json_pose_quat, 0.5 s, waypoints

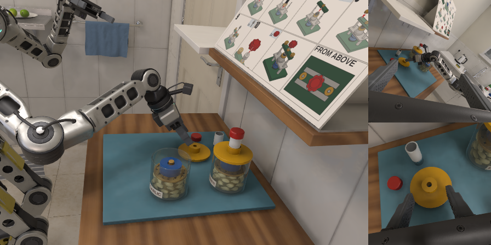R 614 -284 80, 60 -6 -80, -11 -99 0, 57. L 398 125 351, 44 -89 -11, -79 -44 43, 110. Base. Camera 327 -1006 516, 32 83 -45, 95 -31 10
{"right": {"position": [0.614, -0.284, 0.080], "rotation": [0.016, 0.947, -0.052, 0.318], "gripper": 0.057}, "left": {"position": [0.398, 0.125, 0.351], "rotation": [0.469, 0.702, -0.246, 0.476], "gripper": 0.110}, "base": [0.000, 0.000, 0.000]}

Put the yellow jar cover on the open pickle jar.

{"right": {"position": [0.643, -0.286, 0.044]}}
